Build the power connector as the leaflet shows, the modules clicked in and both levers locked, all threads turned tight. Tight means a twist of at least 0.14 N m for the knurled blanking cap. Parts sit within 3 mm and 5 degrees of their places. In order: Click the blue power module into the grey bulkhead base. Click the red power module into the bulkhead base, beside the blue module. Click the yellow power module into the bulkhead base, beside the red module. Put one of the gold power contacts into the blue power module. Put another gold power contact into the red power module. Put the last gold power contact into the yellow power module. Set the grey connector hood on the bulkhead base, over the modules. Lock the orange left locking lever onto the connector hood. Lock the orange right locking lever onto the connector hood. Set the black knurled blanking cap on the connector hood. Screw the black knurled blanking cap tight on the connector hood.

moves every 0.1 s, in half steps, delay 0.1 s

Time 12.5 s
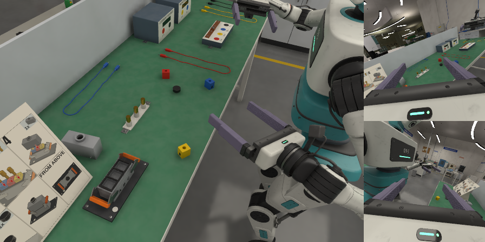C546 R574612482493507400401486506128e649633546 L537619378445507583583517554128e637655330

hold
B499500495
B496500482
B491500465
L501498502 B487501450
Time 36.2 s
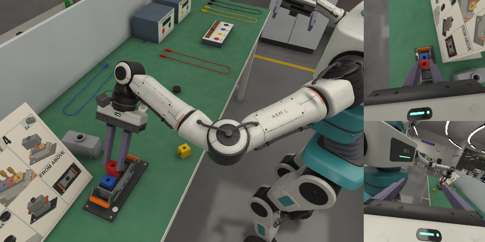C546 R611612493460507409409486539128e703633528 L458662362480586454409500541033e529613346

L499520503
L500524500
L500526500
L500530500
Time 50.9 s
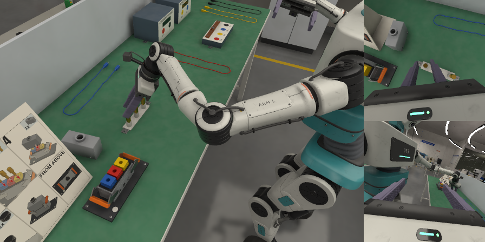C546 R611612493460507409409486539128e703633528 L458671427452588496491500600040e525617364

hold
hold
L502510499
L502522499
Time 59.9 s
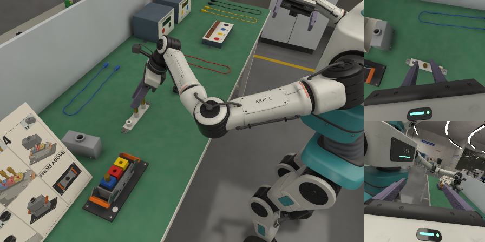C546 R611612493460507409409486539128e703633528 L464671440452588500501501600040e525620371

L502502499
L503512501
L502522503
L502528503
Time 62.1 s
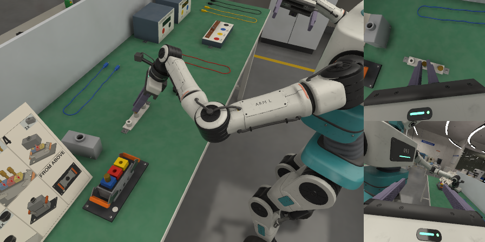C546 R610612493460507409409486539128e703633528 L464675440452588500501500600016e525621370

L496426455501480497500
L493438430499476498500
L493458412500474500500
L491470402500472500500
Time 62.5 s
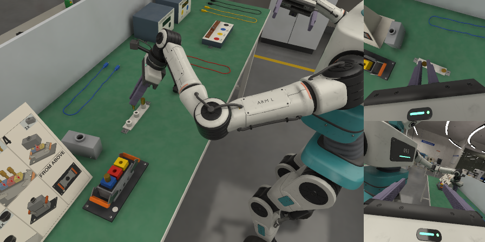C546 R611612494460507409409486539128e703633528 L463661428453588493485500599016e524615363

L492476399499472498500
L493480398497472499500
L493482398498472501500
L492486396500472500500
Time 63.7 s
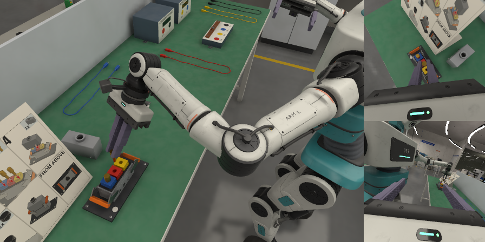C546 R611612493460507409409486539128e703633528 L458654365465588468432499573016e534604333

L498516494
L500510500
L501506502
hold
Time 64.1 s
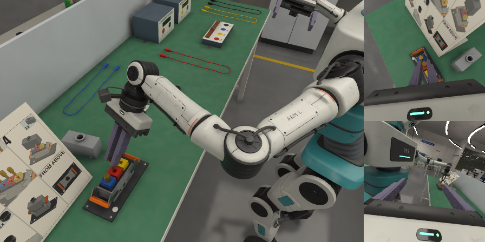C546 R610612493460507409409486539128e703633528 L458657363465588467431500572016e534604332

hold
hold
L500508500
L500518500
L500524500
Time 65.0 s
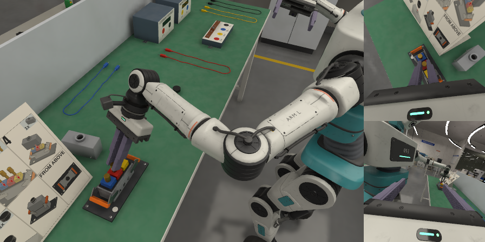C546 R611612493460507409409486539128e703633528 L458664363465588467431500572016e535606332

L500512500
L500508500
L500510500
L500510500501500497500
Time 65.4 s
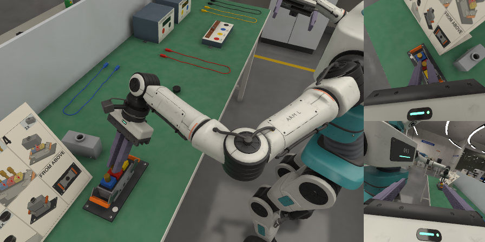C546 R611612493460507409409486539128e703633528 L458665363465587467431499572016e535606332

hold
hold
L499502498500500500500
hold
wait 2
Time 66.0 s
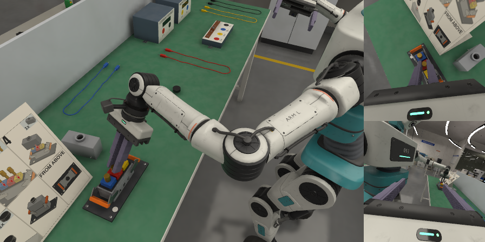C546 R611612493460507409409486539128e703633528 L458665363465588467431500572016e535606332

L500500500
hold
hold
hold
L500500500500500500515
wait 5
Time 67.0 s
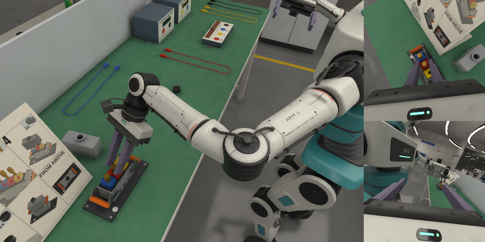C546 R611612493460507409409486539128e703633528 L458665363465588467431500572031e535606332

L500496500
L499478503500502500500
L502462513500506500509
L507466549500514500500
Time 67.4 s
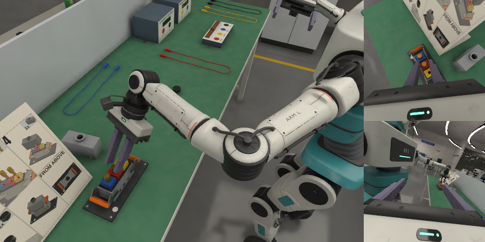C546 R610612493460507409409486539128e703633528 L458661364464588468432500574031e534605332

L509478584500524500500
L508490601499528498500
L510498603499526498500
L512504603500526500500
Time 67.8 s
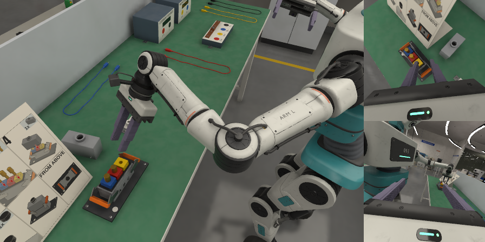C546 R611612493460507409409486539128e703633528 L460658385460588475448501585040e530610341

L512504603501528502500
L511504601500528500500
L511508601502528499500
L512510603502528499500
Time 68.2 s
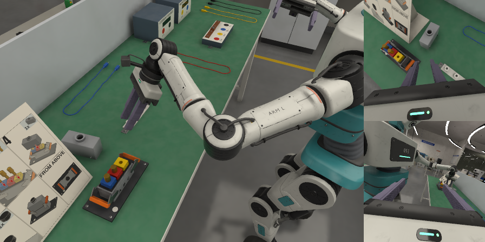C546 R611612493460507409409486539128e703633528 L463659408455588484467500594040e527614352

L512512603500526500500
L511512601501526502500
L513516600501528502500
L513518600500528500500
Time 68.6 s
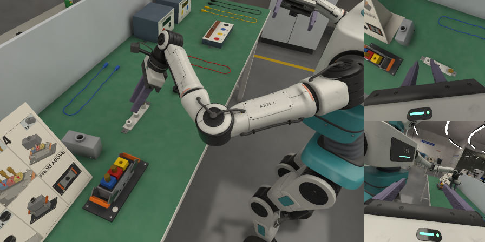C546 R611612493460507409409486539128e703633528 L466662430453588494487500599040e525618366

L512522599500526500500
L511526587501524502500
L510528571503520501500
L506526544502516499500
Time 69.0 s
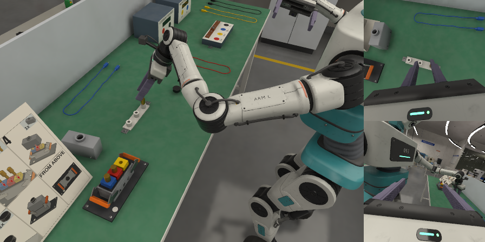C546 R611612493460507409409486539128e703633528 L469668450452588502505500600040e525621378

L503522522500510500500
L501514509
hold
hold
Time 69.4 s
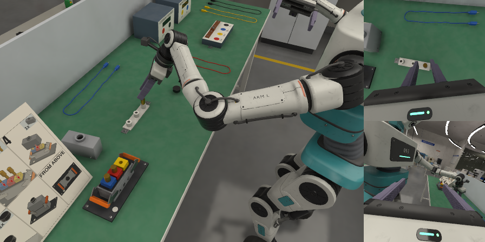C546 R611612493460507409409486539128e703633528 L469671453453588504510500600040e525622379

hold
L503510501
L504522502
L504530502
L501530502
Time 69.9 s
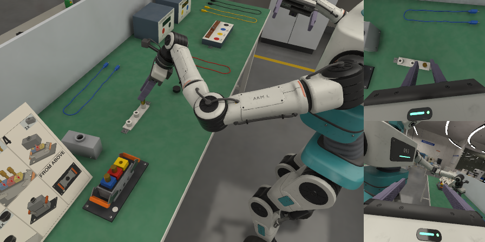C546 R611612493460507409409486539128e703633528 L470674453453588504510500600040e526623379

L501524502
L500516500
L500508500
hold
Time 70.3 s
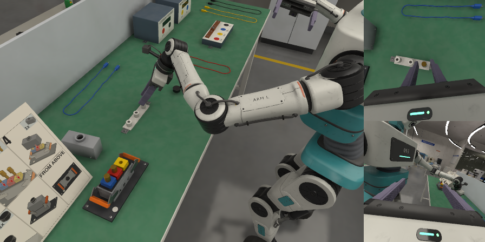C546 R611612493460507409409486539128e703633528 L470679453453588504510500600040e526625379

hold
L501500497
L499500496500502500468
hold
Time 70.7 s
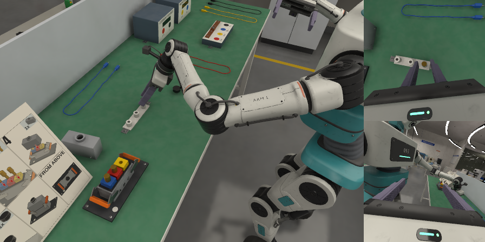C546 R611612493460507409409486539128e703633528 L470679453453588505510500599040e526625379

hold
hold
hold
hold
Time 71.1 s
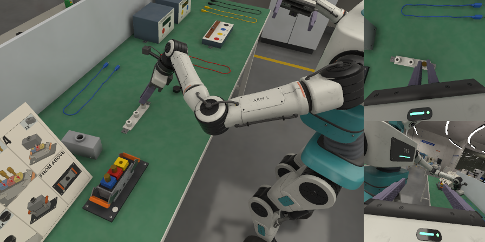C546 R611612493460507409409486539128e703633528 L470679453453588505511500599016e526625379

L500494500
L502472499500498500500
L499446496500494500500
L496430473500486500500
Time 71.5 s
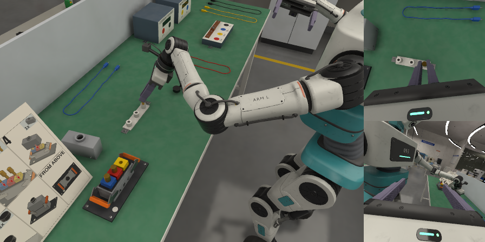C546 R610612493460507409409486539128e703633528 L470673452452588504509500600015e526623379

L495426447500478500500
L493440422500472500500
L489458403500470500500
L489470396499470498500
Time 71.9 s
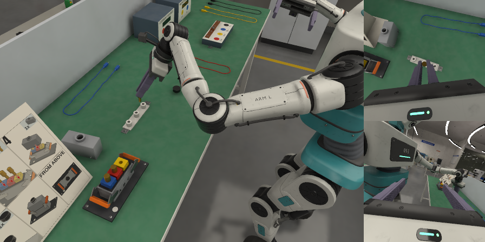C546 R611612493460507409409486539128e703633528 L468659436452588495489500599015e524618370

L488476394499470498500
L488480394500470500500
L490482393500468500500
L491486392499468498500
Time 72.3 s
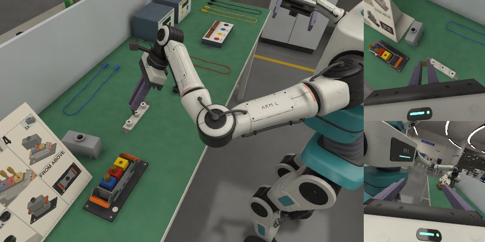C546 R611612493460507409409486539128e703633528 L465655412455588484466499594016e525614357

L490488393499470498500
L490492393500470500500
L490494393500470500500
L491498395499470498500
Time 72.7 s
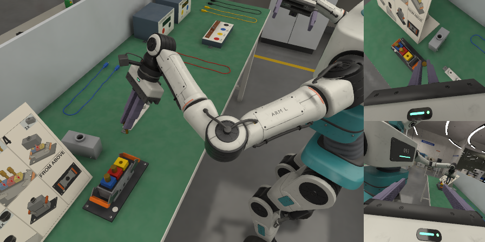C546 R611612493460507409409486539128e703633528 L463653388460588475445499584016e529610344

L492502404497472499500
L494508427498478501500
L496514452500484500500
L497516475500492500500
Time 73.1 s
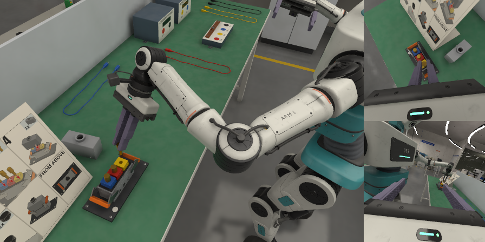C546 R611612493460507409409486539128e703633528 L461654371466588468431500573016e532607337

L498516494
L500512500
L501506502
hold
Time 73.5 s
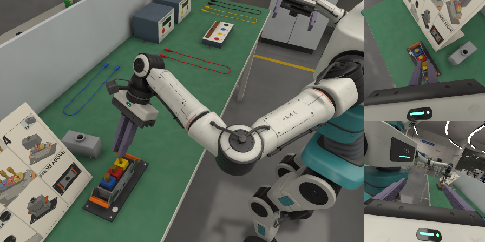C546 R610612493460507409409486539128e703633528 L461657371466588467431500572016e533607336

L500500500
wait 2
L500510500
L500518500
L500522500
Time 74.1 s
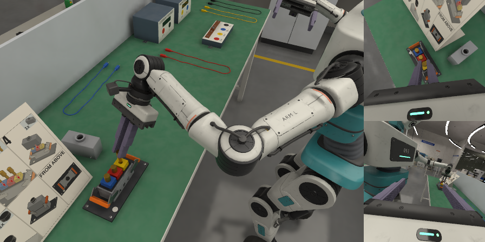C546 R611612493460507409409486539128e703633528 L461659371466588467431500572016e533608336

L500524500
L502526499
L501524497
L500518500
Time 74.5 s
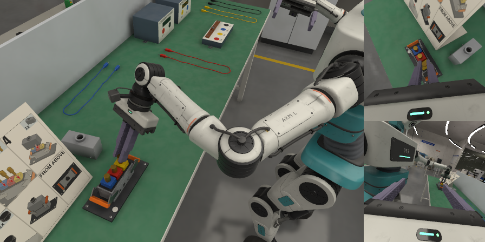C546 R610612493460507409409486539128e703633528 L461665371466588468431500572016e533609335

L500512500
L500508500
L500508500
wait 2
L500502500
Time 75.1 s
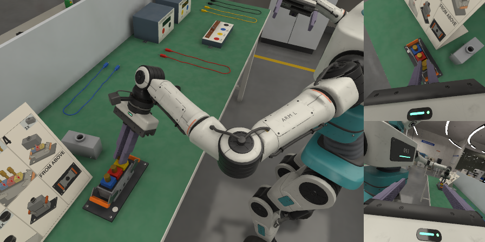C546 R611612493460507409409486539128e703633528 L461666371466588467431500572016e533609336

hold
hold
hold
L500500500
hold
hold
hold
L500500500500500500515
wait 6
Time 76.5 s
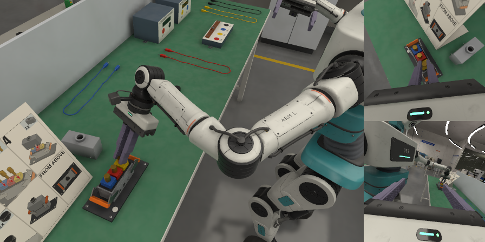C546 R611612493460507409409486539128e703633528 L461666371466588467431500572016e533609336

hold
hold
hold
L500496500
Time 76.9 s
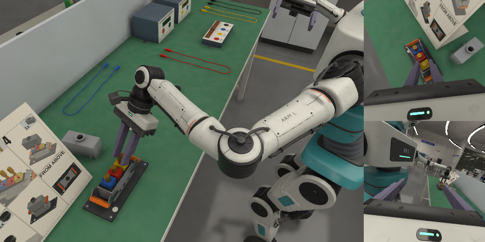C546 R611612493460507409409486539128e703633528 L461666371466588467431500572031e533609336

L500476500500504500500
L491458504500512500540
L464454522498530501540
L439458539498544501540
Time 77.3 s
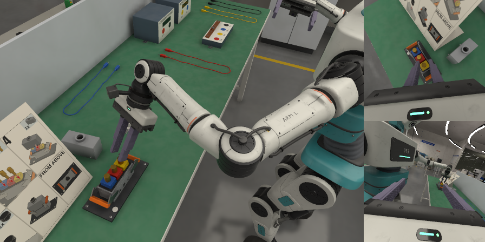C546 R611612493460507409409486539128e703633528 L458658373462588471440500580031e533608336

L423470548499550503540
L419482551499552503539
L418492554499552503500
L419502555501552504500
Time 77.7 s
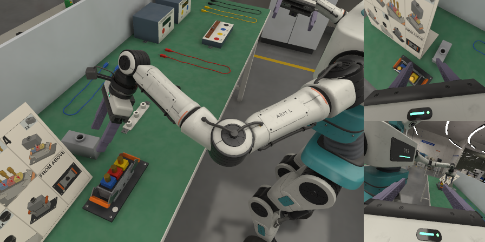C546 R611612493460507409409486539128e703633528 L441653384453588488474500597080e528609345

L421516554499554506500
L427530550499552506500
L447542539501544504500
L466548525502536503500
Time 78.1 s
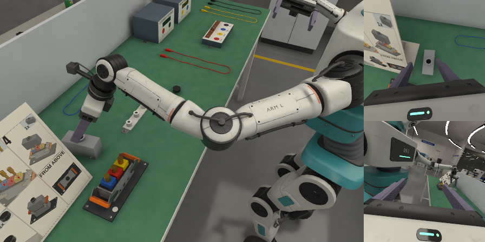C546 R610612493460507409409486539128e703633528 L426659395450587506512500599080e525611356

L483540514502526503500
L493526505499516503500
L499512503
L501506502500502500500
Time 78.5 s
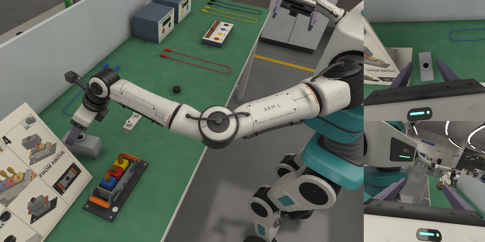C546 R611612493460507409409486539128e703633528 L423665397450586513526500597080e525613357

L500502500
hold
L500504500
L501520502500502500500
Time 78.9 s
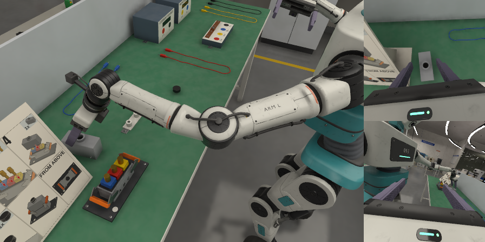C546 R611612493460507409409486539128e703633528 L423666397450586513526500597080e525613357

L502538503500504500500
L502548503
L501548502500502500500
L500536500
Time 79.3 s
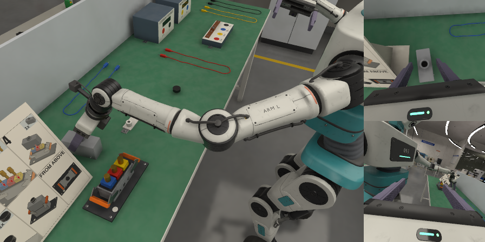C546 R610612493460507409409486539128e703633528 L424676397451586514528500596080e526617358

L500524500
L500512500
hold
hold
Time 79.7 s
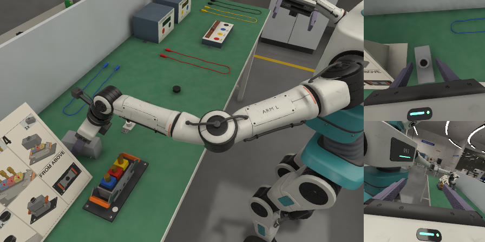C546 R611612493460507409409486539128e703633528 L424679397451586515528500596080e526618358

hold
L500500500500500500460
hold
hold
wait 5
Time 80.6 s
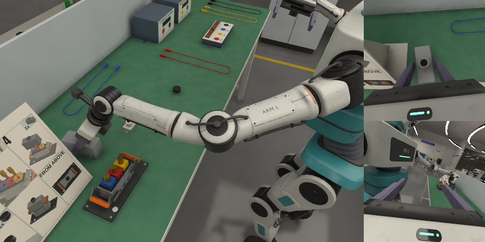C546 R611612493460507409409486539128e703633528 L424679397451586515528500596050e526618358

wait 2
L500494500
L500470500500498500500
L504440499500496500500
L515410494501490502500
